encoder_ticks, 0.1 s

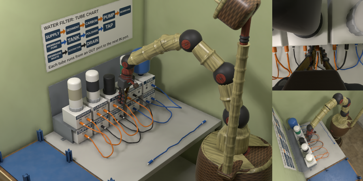R joints -3 20 25 80 -3 44 13, 714 23 149, 17 -2 -98, -14 -99 0, 12. Torso joints 225. Camera -545 1661 1418, 50 -70 -50, -81 -58 0
2018,2279,2332,2959,2018,2551,2191,12,225

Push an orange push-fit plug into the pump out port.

2017,2276,2333,2963,2022,2558,2188,27,225
